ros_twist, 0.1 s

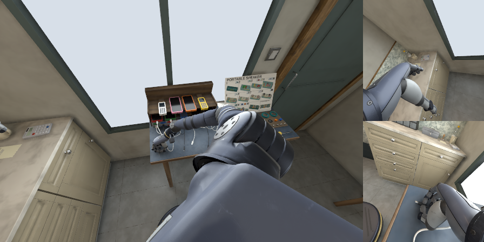R 439 -270 -5, -18 29 -94, 79 61 4, 0, tips 19 36 105, 19 54 107, 7 44 64, -10 41 57, -22 40 52. L 607 60 520, 0 0 -100, -100 0 0, 96, tips 15 12 123, 21 -106 124, 4 -106 125, -13 -107 122, -28 -104 102. Base. Head -53 50. Camera 96 -61 757, 39 -51 -76, -79 -61 0

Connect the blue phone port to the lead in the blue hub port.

right_twist: {linear: {x: 0.000, y: 0.000, z: 0.016}, angular: {x: 0.00, y: 0.00, z: 0.00}}
right_gripper: {position: 0.000}
right_thumb: {thumb_x: 0.000, thumb_y: 0.000, thumb_z: 0.000}
right_index: {index_x: 0.000, index_y: 0.000, index_z: 0.000}
right_middle: {middle_x: 0.000, middle_y: 0.000, middle_z: 0.000}
right_ring: {ring_x: 0.000, ring_y: 0.009, ring_z: -0.003}
right_little: {little_x: 0.000, little_y: 0.000, little_z: 0.000}
left_twist: {linear: {x: 0.000, y: 0.000, z: 0.000}, angular: {x: 0.00, y: 0.00, z: 0.00}}
left_gripper: {position: 0.096}
left_thumb: {thumb_x: 0.000, thumb_y: 0.000, thumb_z: 0.000}
left_index: {index_x: 0.000, index_y: 0.000, index_z: 0.000}
left_middle: {middle_x: 0.000, middle_y: 0.000, middle_z: 0.000}
left_ring: {ring_x: 0.000, ring_y: 0.000, ring_z: 0.000}
left_little: {little_x: 0.000, little_y: 0.000, little_z: 0.000}
cmd_vel: {linear: {x: 0.000, y: 0.000}, angular: {z: 0.00}}
head: {pan: 0.00, tilt: 0.00}
